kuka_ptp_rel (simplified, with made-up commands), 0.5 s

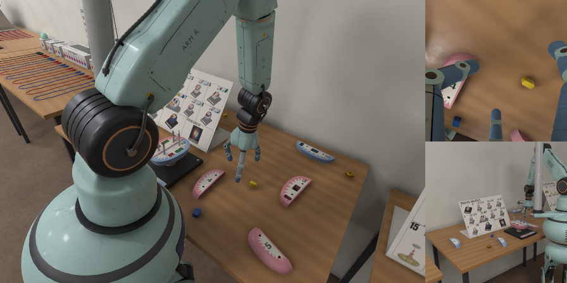R joints -36 37 123 7 17 74, 302 257 65, -7 6 -100, 71 -70 -9, 110, tips 0 -33 147, 68 39 147, -68 39 147. Torso joints 311. Base. Camera 102 -345 598, 14 80 -58, 99 -14 4

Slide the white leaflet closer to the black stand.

PTP_REL {A1 3.98, A2 1.57, A3 -5.68, A4 24.43, A5 11.68, A6 -26.45}
GRIP(94.6)
SET_thumb({thumb_x 0.0, thumb_y -3.2, thumb_z 0.0})
SET_index({index_x -13.0, index_y -6.7, index_z 0.3})
SET_middle({middle_x 14.1, middle_y -7.3, middle_z 0.2})
SET_base({forward 0.5, left 0.0, turn_left -0.01})
